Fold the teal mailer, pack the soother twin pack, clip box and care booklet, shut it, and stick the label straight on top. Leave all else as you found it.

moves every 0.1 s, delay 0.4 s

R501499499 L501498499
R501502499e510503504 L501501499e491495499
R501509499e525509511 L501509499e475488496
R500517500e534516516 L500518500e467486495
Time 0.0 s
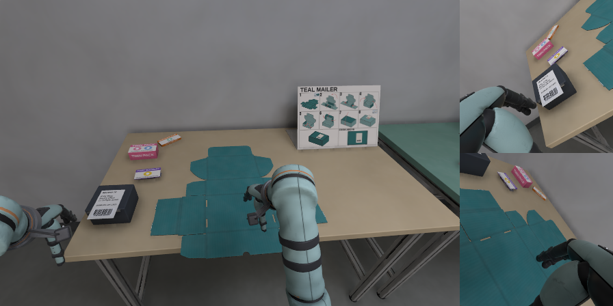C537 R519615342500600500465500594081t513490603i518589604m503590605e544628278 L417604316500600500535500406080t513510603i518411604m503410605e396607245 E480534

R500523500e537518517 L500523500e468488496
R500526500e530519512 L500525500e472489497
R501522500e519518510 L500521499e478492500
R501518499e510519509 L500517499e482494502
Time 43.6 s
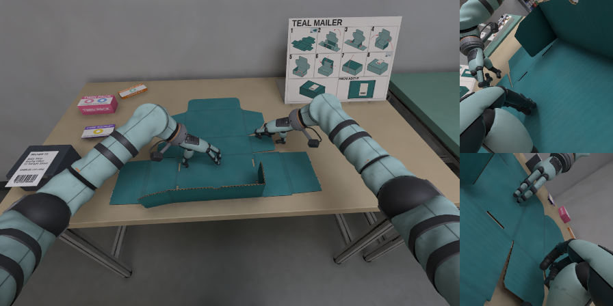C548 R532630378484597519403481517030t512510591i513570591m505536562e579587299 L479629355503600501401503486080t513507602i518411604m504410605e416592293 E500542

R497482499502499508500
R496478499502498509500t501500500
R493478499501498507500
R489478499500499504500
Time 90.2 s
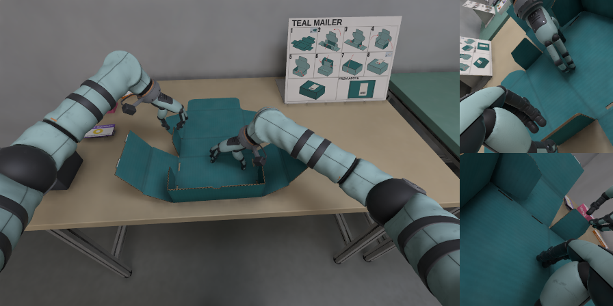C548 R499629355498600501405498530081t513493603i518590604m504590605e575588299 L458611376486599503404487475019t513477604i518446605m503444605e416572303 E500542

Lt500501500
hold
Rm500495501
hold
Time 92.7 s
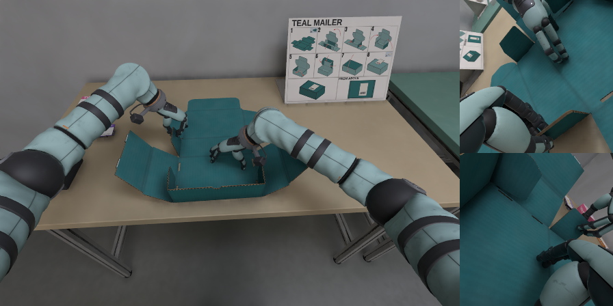C548 R499629355498600501405498530081t513493603i518590604m504590605e575588299 L458617376481598504405483474004t513472605i518456605m503454605e418574303 E500542

L500490487505502499500
L501488480508503497500
Rm499494502 L502488475509503497500
Rm498494501 L506490473509499501500
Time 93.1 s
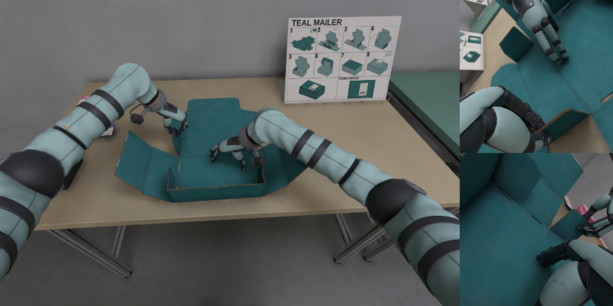C548 R499629355497600501405497530081t513493603i518590604m504590606e575588299 L458617376482598504405483475000t512467604i517458604m503454605e417574303 E500542

L510494473508495505500e484507487
L512499474507491505500e489508488
L512503475507488503500e491510488
Rm496495502 L510507477508488500500
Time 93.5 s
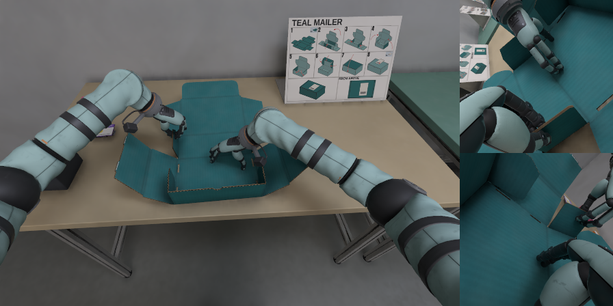C548 R499629354497600501405497530081t513493603i518590604m506590606e575588299 L459613368485597517403489477000t513467603i518458604m503455605e407578296 E500542

L508510480508489497500
Rm495494502 L505512482507493494500
Rt501501500m495494502 L502513484506497493500
Rm495494502 L500513490503499496500t507472485m501510496
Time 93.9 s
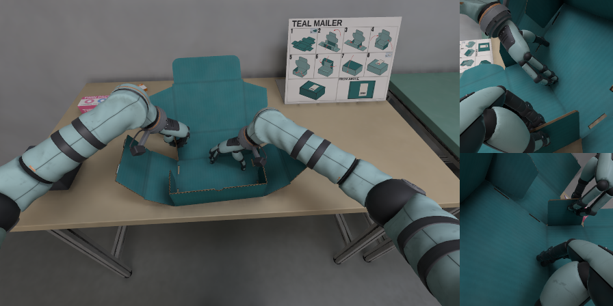C548 R499629355498600501404498529081t513492603i518590604m507590605e575589299 L463613358476593527408487463000t511467603i518458604m503456604e400582291 E500542

Rt502501500m494494502 L500512497
L500511501499500500500
Rt503501500m494493502 L499511503
L499510503
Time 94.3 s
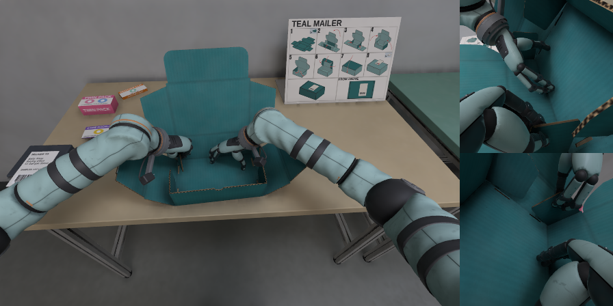C548 R499629355498600501404498529081t512493603i518590604m506590605e575589300 L465616351479591537412499453000t510467603i518458604m503456604e396590283 E500542

Rt504500500 L498509504t507472485m497510495
hold
hold
Rm499492502
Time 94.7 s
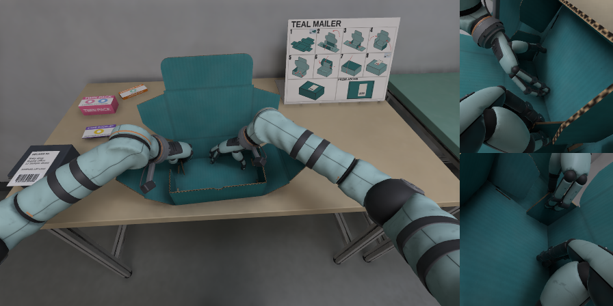C548 R499630355498600501404498529081t511493602i518590604m503591605e574589301 L466619350480590538412501453000t512467603i518458604m507457604e396592282 E500542

hold
Lt508472484
Rm500492502
hold
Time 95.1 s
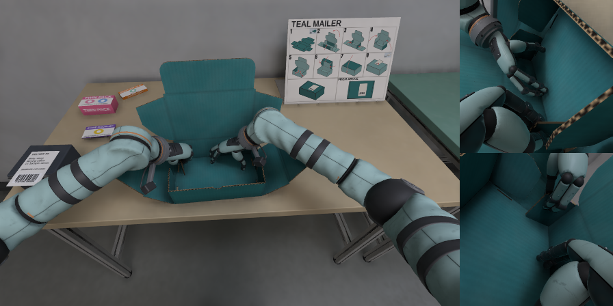C548 R499630355498600501404498529081t513493602i518590604m501591605e574589300 L466619350480590538412501453000t512467603i518458604m507457604e396592281 E500542

Rm500491502
L498505503
Rm500491502 Li498516491m497511494
hold
Rm501491502
hold
Lt509472484m499510495
hold
R502507500m501490502 Lm500509496
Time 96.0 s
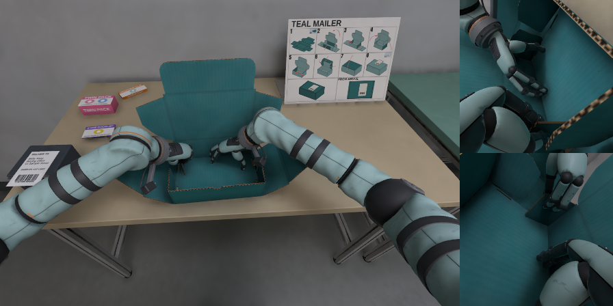C548 R499629355498600501405498530081t514493602i518590604m502591605e574589300 L466619350481590538412501453000t512467603i517458604m506457604e396592281 E500542

R501503500 Lm502506497
R500498499
R500491499t499498501 Li499517490m500509495
R501480496t498497501m501493502
R501466487t498497501m500504500
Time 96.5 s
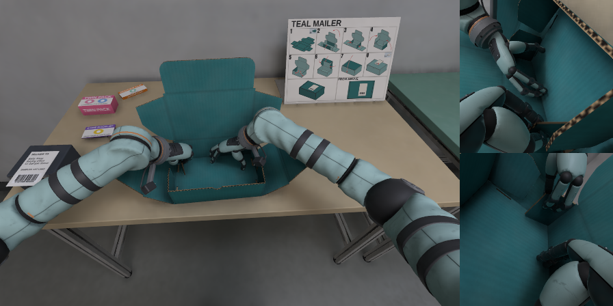C548 R499629355498600501405498530081t514493602i518590604m503591605e574588300 L466619350481591538412501453000t512467603i517458604m502457604e396592281 E500542

R503458479500500500500m500508498 Li499518490m501508496
R507457474502499502500
R511462469504498504500
R514469464505497505500
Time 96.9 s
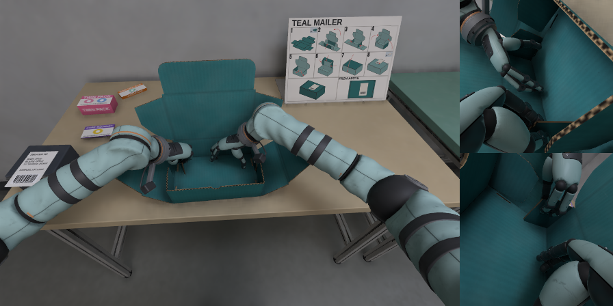C548 R499625354500600500405500530081t514491603i518590604m504581607e576586300 L466620349480591538412501453000t513466603i517457604m503456604e396592280 E500542

R516479458506497506500m500501500
R516490454507497507500
R516501453507496507500
R514511454507496507500e528525462
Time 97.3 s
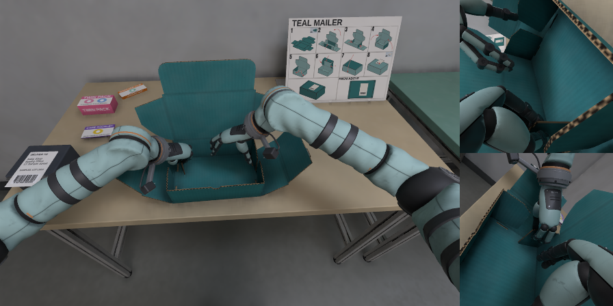C548 R502608343497600505404496529081t513489603i518590604m504589605e587580299 L466620349481591538412501453000t512466603i517457604m503456604e396592280 E500542

R511522460506497506500e521531459
R507534470504498504500e512532460
R503538483502498502500
R500530497501499501500
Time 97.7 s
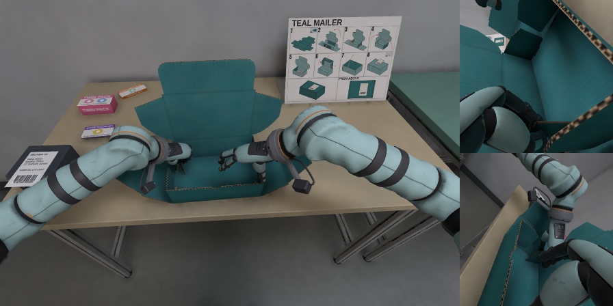C548 R508603324486598516404483523081t513490603i518590604m504590605e602584288 L466620349480591538412501453000t512466603i517457604m503456604e396592280 E500542

R499519504
R499508503
hold
hold
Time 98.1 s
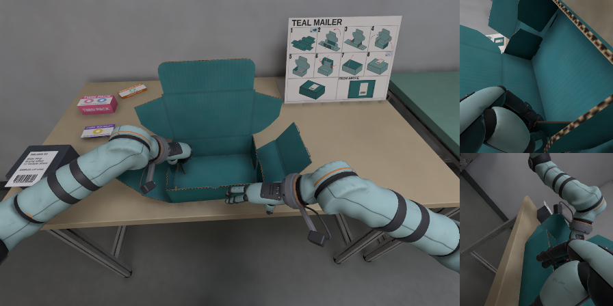C548 R512616311479595522405475519081t513490603i518590604m504590605e608597272 L465619350480591538412501453000t512466603i517457604m503456604e396592280 E500542

hold
hold
R499499500
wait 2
R495496510t500502501i500498501m500498500
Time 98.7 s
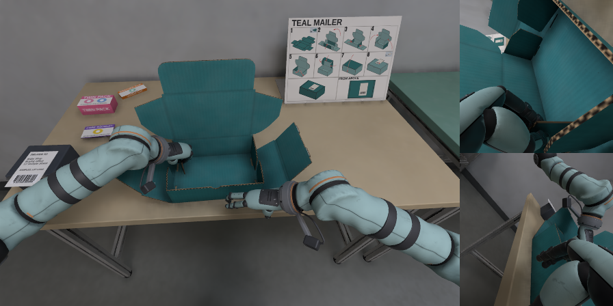C548 R511621313479595522405475519081t513490603i518590604m504590605e607599270 L466620350480591538412501453000t512466603i517457604m503456604e396592280 E500542

R491493519500501500500t500507501i500492501m500492500
R492494517t500512501i500488501m500488500
R495496511500501500500t500512501i500488500m500488500
R496497505i500489500m500488500
R497499499t500505499i500488500m499488500
R498500489t499503498i500488500m499488500
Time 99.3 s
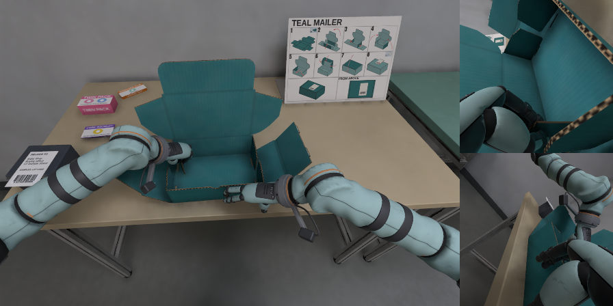C548 R509620317479595522405475519081t513491604i518586605m504587605e605598273 L466620350480590538412501453000t512466603i517457604m503456604e396592280 E500542

R503499481t499507499i500490500m500489500
R522491485499500503500t500510500i500495500m500495500e523494480
R542484495498499506500t500511500i500497500m500496500e539479473
R552483501498499508500t501507499i500494499m500497499e544469469
